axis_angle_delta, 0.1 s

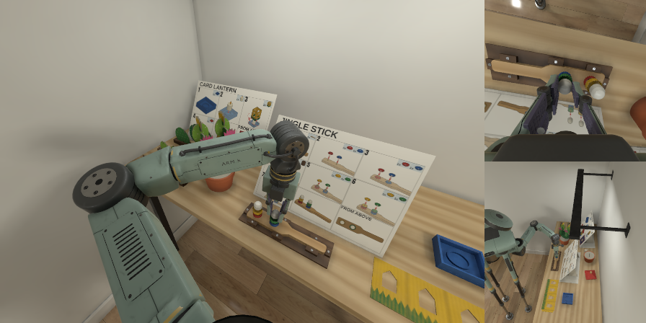R 596 -97 77, 0 0 -100, 38 92 0, 23. Base. Camera 242 0 546, 78 0 -62, 0 -100 0

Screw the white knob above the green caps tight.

rotation: 0.00 0.00 -1.00 9.5; gripper: 1.7
base: 0.0 0.0 0.0
